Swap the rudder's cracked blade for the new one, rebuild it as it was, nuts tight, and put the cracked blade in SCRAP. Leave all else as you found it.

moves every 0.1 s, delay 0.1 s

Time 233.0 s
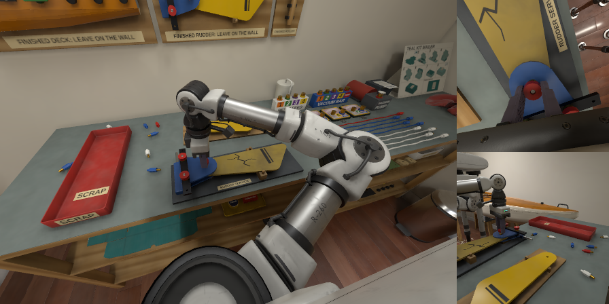C545 R481601336500600500520500402027e564557301

R501500500501442500500e501498498
R501500500500443500500e500501500
R500500500500443500500e501499499
R500500500500443500500e500500500
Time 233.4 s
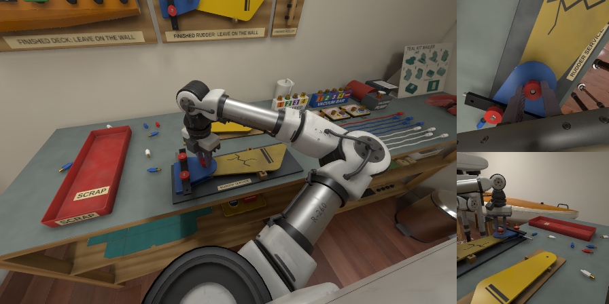C545 R481601336500600500591500458027e564557301

R500500500500443500500e501496498
R501499500500443500500e501499499
R501499500500446500500
R500498500500465500500
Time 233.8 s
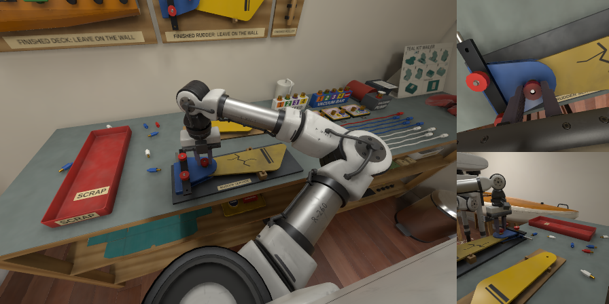C545 R481601336500600500596500527027e564556301

R500497500
hold
hold
hold
